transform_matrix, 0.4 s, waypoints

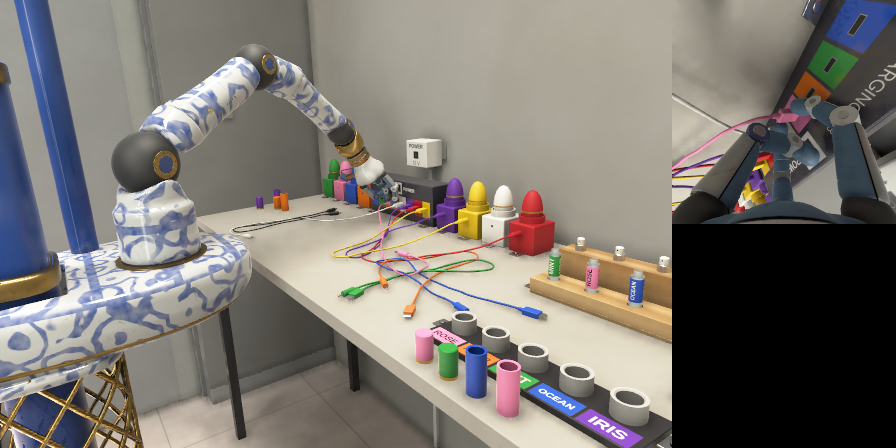R 726 212 53, 53 -7 -84, 84 -9 54, 28, tips 0 28 103, 20 5 144, -15 4 145. Base. Camera -71 -895 360, 47 84 -26, 86 -50 -7
matrix: 0.114 0.838 0.534 0.726 0.993 -0.090 -0.070 0.212 -0.010 0.538 -0.843 0.053; gripper: 0.028; thumb: 0.000 0.028 0.103; index: 0.020 0.005 0.144; middle: -0.015 0.004 0.145
base: 0.000 0.000 0.000

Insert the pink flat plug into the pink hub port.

matrix: 0.113 0.838 0.534 0.702 0.993 -0.090 -0.069 0.208 -0.010 0.538 -0.843 0.062; gripper: 0.030; thumb: 0.000 0.029 0.103; index: 0.018 0.008 0.146; middle: -0.018 0.010 0.146
